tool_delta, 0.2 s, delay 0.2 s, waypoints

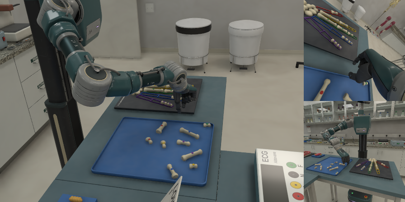R 81 624 1105, -1 100 1, 46 0 89, 16, tips 15 25 124, 15 69 126, 6 43 74, -10 40 66, -21 39 60. Base. Camera 687, -3 47 88, 100 6 0

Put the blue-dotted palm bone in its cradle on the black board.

R437419510500499535499t500500500i500500500m500500500r500500500l500500500 B500501500
